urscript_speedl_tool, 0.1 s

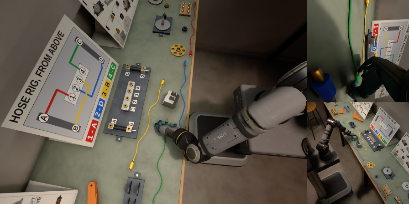R 67 654 172, 11 74 66, -99 0 17, 16, tips 14 19 90, 14 59 91, 5 36 62. Base. Camera 1476, 1 92 38, 100 -1 0

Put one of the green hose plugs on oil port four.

speedl(in_tool([0.000, 0.000, 0.000, 0.00, 0.00, 0.00]), a=5)
rq_move(224)
set_thumb([0.000, 0.020, 0.000])
set_index([0.000, -0.020, 0.000])
set_middle([0.000, 0.000, 0.000])
set_base([0.000, 0.000, 0.00])
